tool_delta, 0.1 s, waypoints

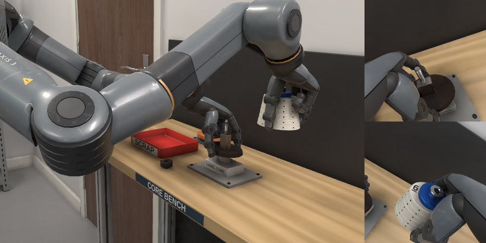R 203 183 723, -9 99 14, 81 -1 59, 59, tips 17 10 124, 27 87 125, 6 84 125, -14 43 56. L 106 287 857, 21 94 -28, -73 -4 -69, 44, tips 16 -5 124, 27 -86 125, 6 -45 64, -14 -43 57. Base. Camera 1210, 1 25 97, 100 -2 0

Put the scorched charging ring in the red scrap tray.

R502499498500500500486t504534494i499483498m500485497r500500500 L503501491500500500486t504472498i498525497m500501500r500500500 B500500500
